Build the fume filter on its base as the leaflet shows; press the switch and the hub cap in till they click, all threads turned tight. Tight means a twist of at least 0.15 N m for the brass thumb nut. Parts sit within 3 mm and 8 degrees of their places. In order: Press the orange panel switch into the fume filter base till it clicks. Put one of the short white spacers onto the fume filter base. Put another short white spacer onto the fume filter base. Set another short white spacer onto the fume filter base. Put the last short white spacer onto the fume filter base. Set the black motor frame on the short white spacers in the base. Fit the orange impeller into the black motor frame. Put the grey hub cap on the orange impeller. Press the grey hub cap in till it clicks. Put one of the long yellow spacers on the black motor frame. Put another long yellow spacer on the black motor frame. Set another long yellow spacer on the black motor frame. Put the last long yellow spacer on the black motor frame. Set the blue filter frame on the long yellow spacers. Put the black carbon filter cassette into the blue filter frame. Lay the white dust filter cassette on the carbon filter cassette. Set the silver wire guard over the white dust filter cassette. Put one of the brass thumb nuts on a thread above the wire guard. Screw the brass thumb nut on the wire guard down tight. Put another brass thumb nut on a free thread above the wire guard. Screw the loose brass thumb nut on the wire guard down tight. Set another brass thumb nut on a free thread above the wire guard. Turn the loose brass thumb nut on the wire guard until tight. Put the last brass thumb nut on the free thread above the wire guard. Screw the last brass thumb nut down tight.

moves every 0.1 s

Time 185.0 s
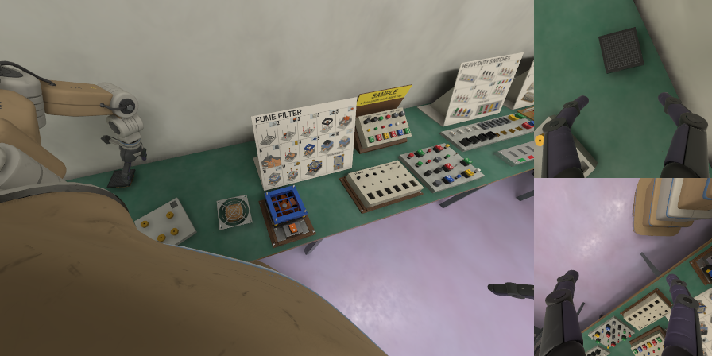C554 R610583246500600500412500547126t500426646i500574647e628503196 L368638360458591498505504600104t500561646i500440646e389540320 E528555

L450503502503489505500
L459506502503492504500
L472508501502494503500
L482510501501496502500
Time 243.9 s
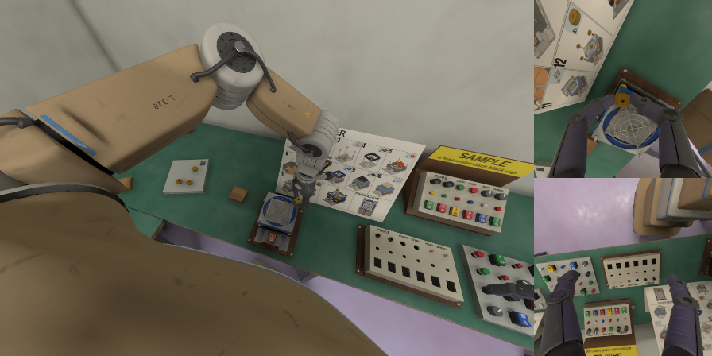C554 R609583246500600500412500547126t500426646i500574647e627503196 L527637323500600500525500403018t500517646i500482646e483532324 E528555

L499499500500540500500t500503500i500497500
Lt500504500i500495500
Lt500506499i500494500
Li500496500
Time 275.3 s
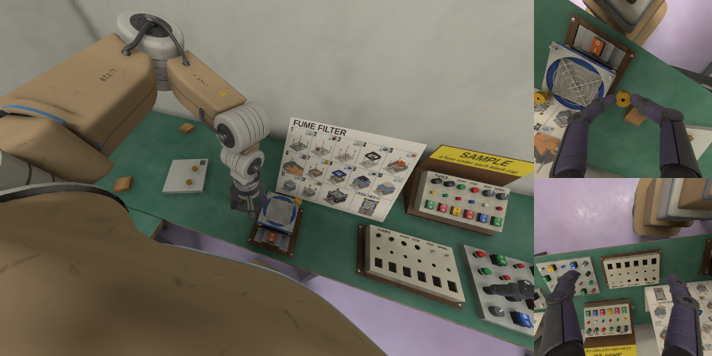C554 R609582246500600500412500547126t500426646i500574647e627503196 L488625310499600501404499473017t500518646i500484646e453531339 E528555

L518504489499485499500
L510507494500491499500
L504508497
L500507498500498500500
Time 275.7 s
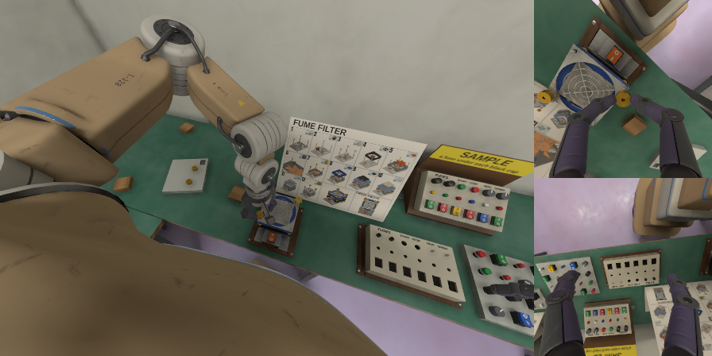C554 R609582246500600500412500547126t500426646i500574647e627503196 L494628307500600500409500459017t500518646i500484646e460533337 E528555

L499503499
hold
hold
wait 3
L497500500
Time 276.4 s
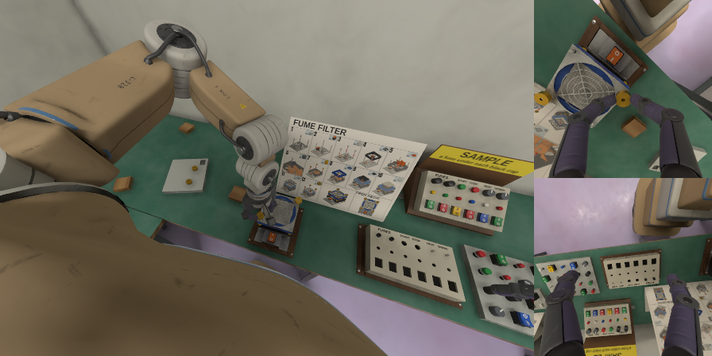C554 R609582246500600500412500547126t500426646i500574647e627503196 L494629307499600500409500458017t500518646i500484646e460533337 E528555

hold
hold
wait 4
L499500500
L498502500500500499500
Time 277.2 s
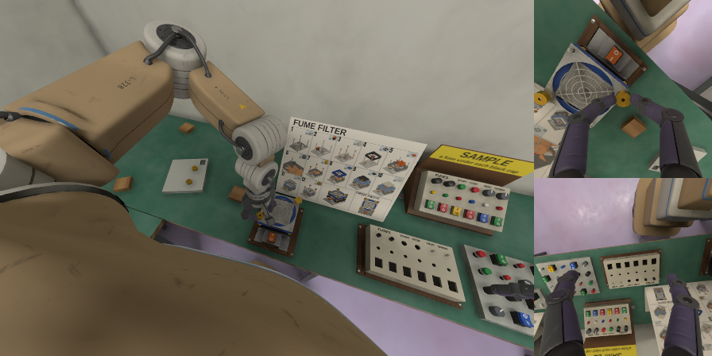C554 R609582246500600500412500547126t500426646i500574647e627503196 L494629307499600500409500458017t500518646i500484646e459534337 E528555

L498504500
L498505499
L499505499
L499504499
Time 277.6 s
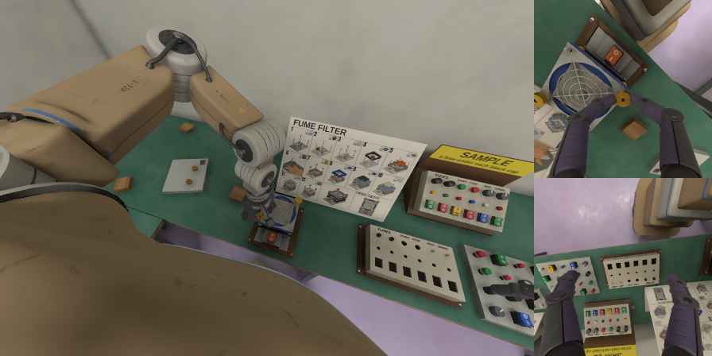C554 R609582246500600500412500547126t500426646i500574647e627503196 L494632307500600500409500458017t500518646i500484646e459536337 E528555

L498504499
L498504500
L498504500
L499504500
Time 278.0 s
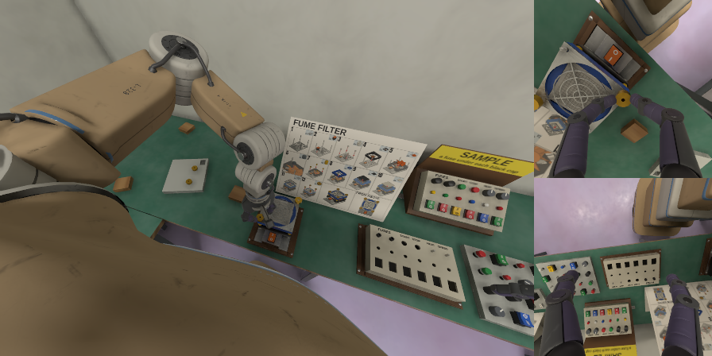C554 R609582246500600500412500547126t500426646i500574647e627503196 L494634307500600500409500458017t500518646i500484646e459537337 E528555

L499504499
hold
L499498500
hold
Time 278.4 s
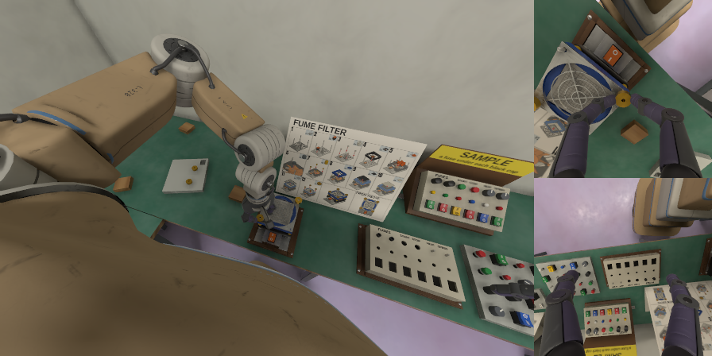C554 R609582246500600500412500547126t500426646i500574647e627503196 L494635307500600500409500458017t500518646i500484646e459538337 E528555

hold
L499499499
hold
hold
L499499499500524500500
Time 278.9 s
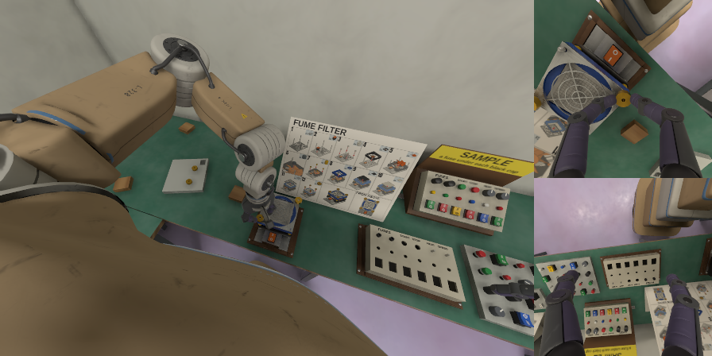C554 R609582246500600500412500547126t500426646i500574647e627503196 L494635307500600500408500461017t500518646i500484646e459538337 E528555

L499499499500548500500
L499499499500560500500
Re500500502 L499499499500560500500e503492499
L499499499500560500500
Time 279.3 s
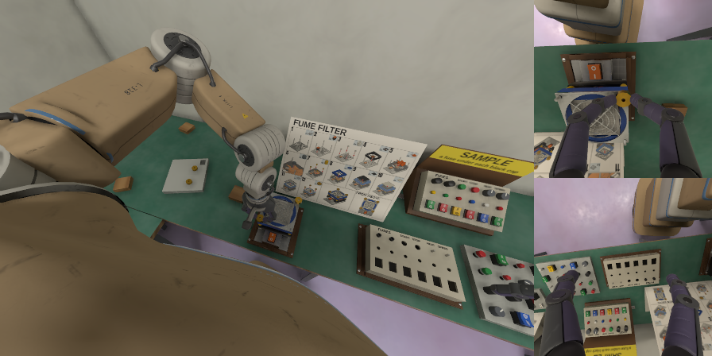C554 R609582246500600500412500547126t500426646i500574647e627503196 L494635307500600500409500541017t500518646i500484646e460536337 E528555

L499499499500561500500
L498499499500562500500e504492499
L498499499500561499500
L498500500500561500500
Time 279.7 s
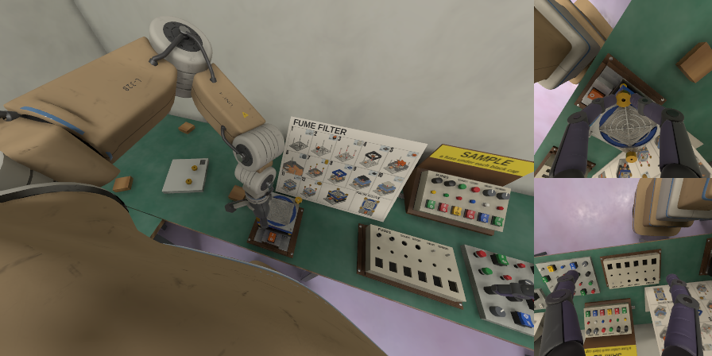C554 R609582245500600500412500547126t500426646i500574647e627503196 L494634307500600500463500593017t500518646i500484646e461533336 E528555

L499499500500560500500
L499499500501561500500e505493498
L499500500501561499500
L499499500500560500500e506492497
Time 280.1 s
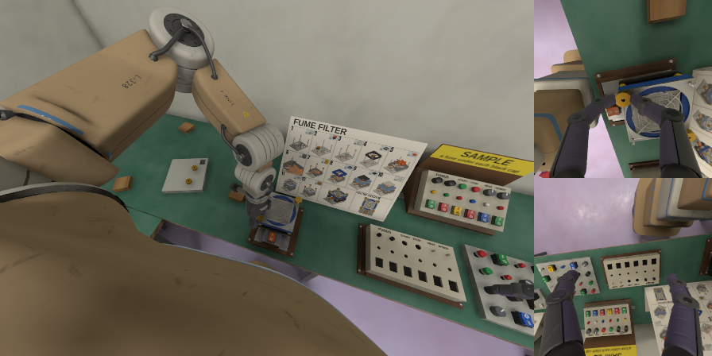C554 R609582246500600500412500547126t500426646i500574647e627503196 L493634307500600500554500584017t500518646i500484646e463530336 E528555

L499499500500560500500
L499500500500562500500e499500501
L499500500500562499500
L499499500500561499500
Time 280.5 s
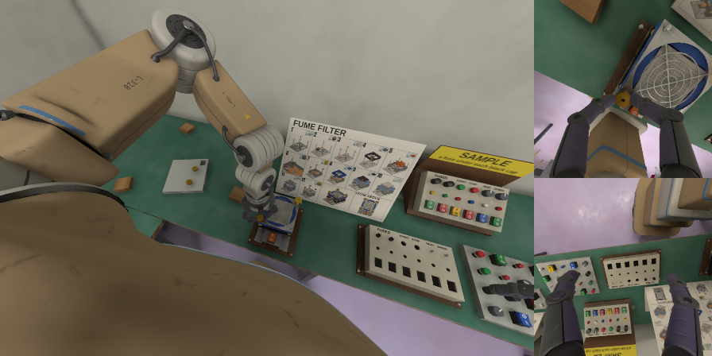C554 R609583246500600500412500547126t500426646i500574647e627503196 L494635307500600499599500512017t500517645i500484646e464530336 E528555

L499499500501561499500e501501499
L499500500501560500500e500504500
L499499500501562500500
L499499500500560500500
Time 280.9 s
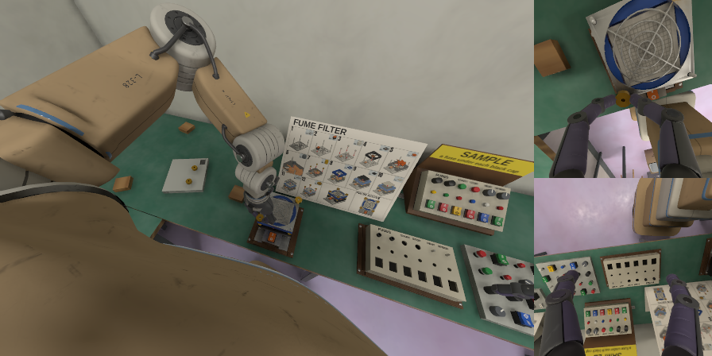C554 R609582246500600500412500547126t500426646i500574647e627503196 L494634307500600500574500433017t500518646i500484646e464529335 E528555

L499500500500561500500e497502502
L499500500500560500500
L499500500500561499500t500489496i500517493
L499500499500561499500t500496499i500506498
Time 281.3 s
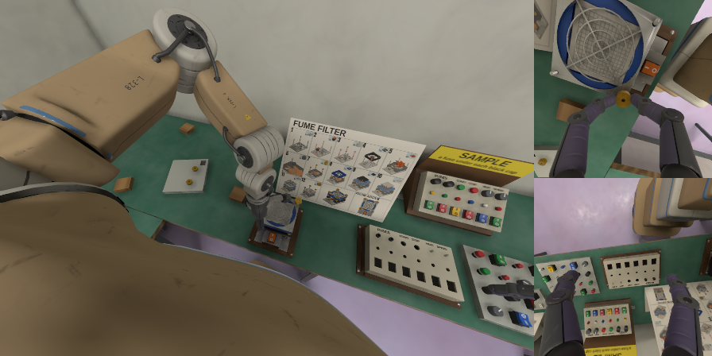C554 R609583246500600500412500547126t500426646i500574647e627503196 L494636307500600500498500400018t500518646i500484646e464530336 E528555

L499499499500558500500t500501500i500499500
L499500499500538500500t500503500i500497500
Lt500505500i500495500
Lt500506500i500493500
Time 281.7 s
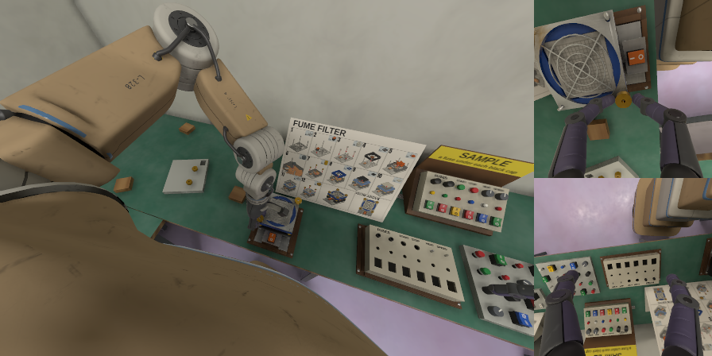C554 R609583246500600500412500547126t500426646i500574647e627503196 L494636307500600500455500411026t500522646i500479647e465529335 E528555

L498498500500500500500t500503500i500495500
hold
hold
L499499499500475500500
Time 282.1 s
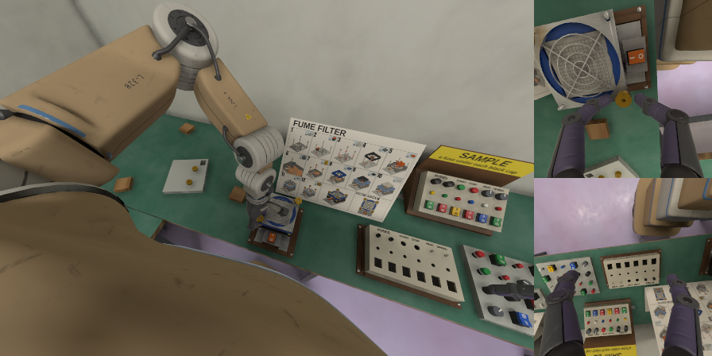C554 R609583246500600500412500547126t500426646i500574647e627503196 L494636307500600500458500409032t500525646i500476647e465529335 E528555

L499499499500451500500
L499500499500439500500
Re499500502 L498500499500437500500e496507502
L498499499500437500500
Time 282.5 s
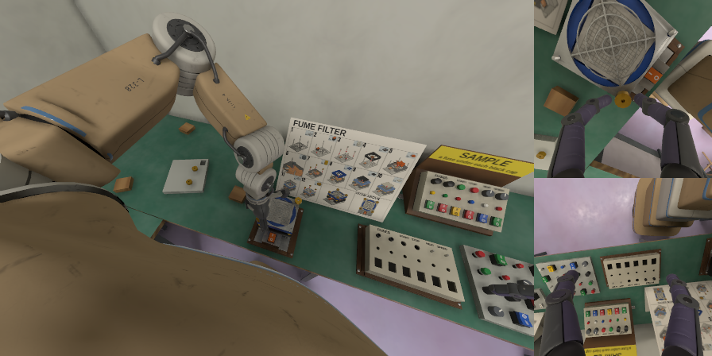C554 R609583246500600500412500547126t500426646i500574647e627503196 L494636307500600500530500405032t500525646i500476647e463532336 E528555

L498499499500438500500
L499499499500438500500
L499499500500437500500e497507501
L498499500500438500500
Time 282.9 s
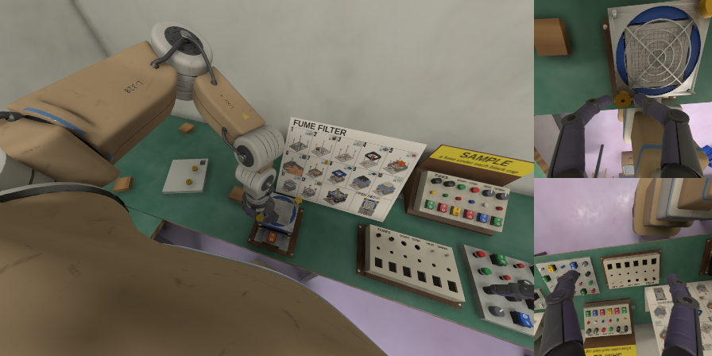C554 R609582246500600500412500547126t500426646i500574647e627503196 L494635307500600500597500475032t500525646i500476647e461534337 E528555

L499499499500438500500
L499499499500439500500
L499499499500438500500e497506501
L498499499500438500500
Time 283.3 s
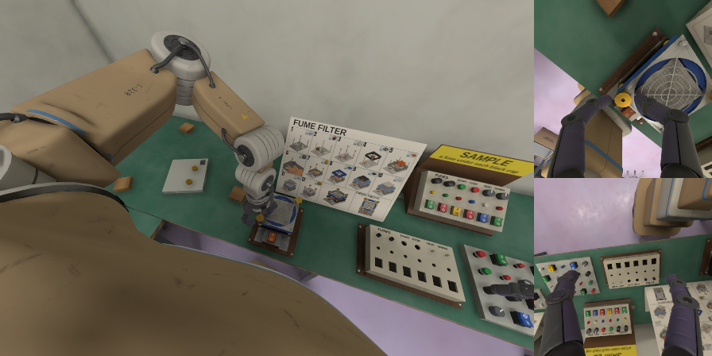C554 R609582246500600500412500547126t500426646i500574647e627503196 L494635307500600500582500558032t500525646i500476647e460537337 E528555

L499499500500436500500
L499500500500437500500e497506501
L499499500500438500500
L498499499500437500500
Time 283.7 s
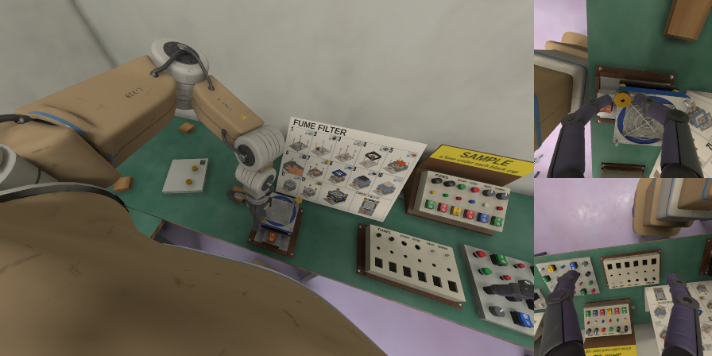C554 R609582246500600500412500547126t500426646i500574647e627503196 L494635307500600500506500600032t500525646i500476647e458540337 E528555

L498499499500438500500
L498499499500438500500e497504501
L499499500500436500500e502495500
L499499499500437500500
